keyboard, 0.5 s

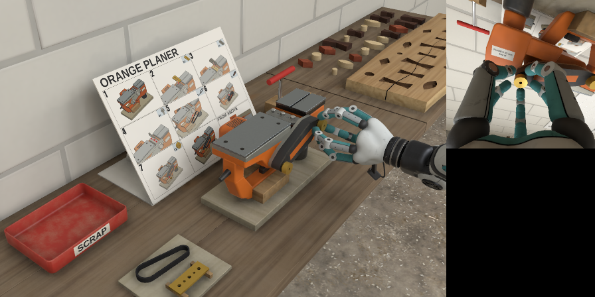R 221 545 929, -77 0 63, -51 -59 -63, 38, tips 0 -27 147, 26 -8 147, 16 22 147, -16 22 147, -26 -8 147. Base. Camera 698, 0 54 84, 100 0 0

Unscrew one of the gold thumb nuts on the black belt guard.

> i1 l1 x10 thumb 0 5 0 index -5 2 0 middle -3 -5 1 ring 3 -5 1 little 5 2 0
